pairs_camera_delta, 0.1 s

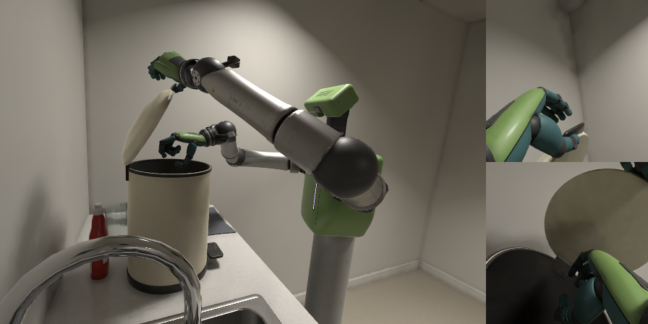R -227 2 741, -54 83 -17, -67 -54 -51, 19, tips 17 23 107, 17 71 108, 6 44 74, -10 40 65, -21 39 59. L -203 -229 692, -43 25 87, 56 83 4, 34, tips 15 -23 124, 21 -71 125, 4 -71 125, -12 -72 122, -27 -74 109. Camera 496, 7 -98 -17

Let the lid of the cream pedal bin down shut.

R: position x=+32 y=-38 z=+12 rotation rx=-1.0 ry=-0.4 rz=+1.8 thumb thumb_x=+0 thumb_y=+0 thumb_z=+0 index index_x=+0 index_y=+0 index_z=-1 middle middle_x=+0 middle_y=+0 middle_z=-1 ring ring_x=+0 ring_y=+1 ring_z=+0 little little_x=+1 little_y=+0 little_z=-1 | L: position x=+0 y=+0 z=+0 grip=-1 thumb thumb_x=+0 thumb_y=-1 thumb_z=+0 index index_x=+0 index_y=+1 index_z=+0 little little_x=+0 little_y=+0 little_z=+0
